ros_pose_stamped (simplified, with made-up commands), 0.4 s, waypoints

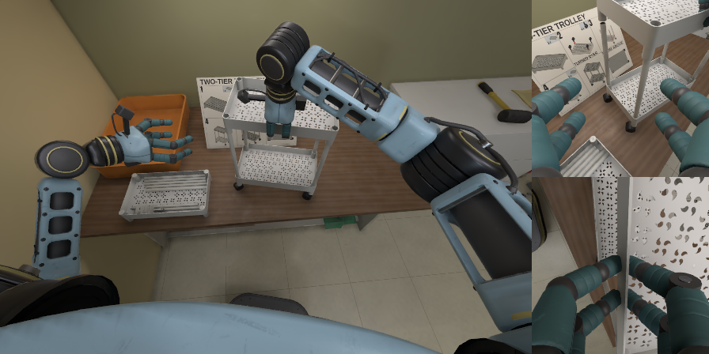R 532 34 364, 25 0 -97, 97 1 25, 0, tips 19 -4 130, 19 8 130, -19 7 130, -19 -5 130. L 468 288 363, 75 -52 -42, -57 -82 0, 70, tips 19 43 131, 19 -43 131, -19 -43 131, -19 43 131. Base. Head 8 56. Camera 123 12 748, 55 8 -83, 14 -99 0
right_pose: {position: {x: 0.5322, y: 0.0335, z: 0.3640}, orientation: {x: 0.698, y: 0.705, z: 0.089, w: 0.089}}
right_gripper: {position: 0.0000}
right_thumb: {thumb_x: 0.0191, thumb_y: -0.0041, thumb_z: 0.1297}
right_index: {index_x: 0.0186, index_y: 0.0076, index_z: 0.1300}
right_middle: {middle_x: -0.0186, middle_y: 0.0069, middle_z: 0.1303}
right_ring: {ring_x: -0.0186, ring_y: -0.0049, ring_z: 0.1297}
left_pose: {position: {x: 0.4685, y: 0.2876, z: 0.3628}, orientation: {x: 0.803, y: -0.253, z: 0.516, w: 0.160}}
left_gripper: {position: 0.0695}
left_thumb: {thumb_x: 0.0188, thumb_y: 0.0431, thumb_z: 0.1308}
left_index: {index_x: 0.0186, index_y: -0.0426, index_z: 0.1309}
left_middle: {middle_x: -0.0186, middle_y: -0.0428, middle_z: 0.1308}
left_ring: {ring_x: -0.0186, ring_y: 0.0429, ring_z: 0.1309}
base: {forward: 0.0000, left: 0.0000, turn_left: 0.000}
head: {pan: 0.140, tilt: 0.977}

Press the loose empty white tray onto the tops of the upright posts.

right_pose: {position: {x: 0.5280, y: 0.0327, z: 0.3650}, orientation: {x: 0.693, y: 0.701, z: 0.117, w: 0.122}}
right_thumb: {thumb_x: 0.0192, thumb_y: 0.0202, thumb_z: 0.1145}
right_index: {index_x: 0.0176, index_y: -0.0331, index_z: 0.0913}
right_middle: {middle_x: -0.0196, middle_y: -0.0326, middle_z: 0.0954}
right_ring: {ring_x: -0.0196, ring_y: 0.0304, ring_z: 0.1014}
left_pose: {position: {x: 0.4686, y: 0.2875, z: 0.3628}, orientation: {x: 0.803, y: -0.253, z: 0.515, w: 0.160}}
left_gripper: {position: 0.0699}
left_thumb: {thumb_x: 0.0188, thumb_y: 0.0433, thumb_z: 0.1308}
left_index: {index_x: 0.0186, index_y: -0.0429, index_z: 0.1309}
left_middle: {middle_x: -0.0186, middle_y: -0.0432, middle_z: 0.1308}
left_ring: {ring_x: -0.0186, ring_y: 0.0432, ring_z: 0.1308}
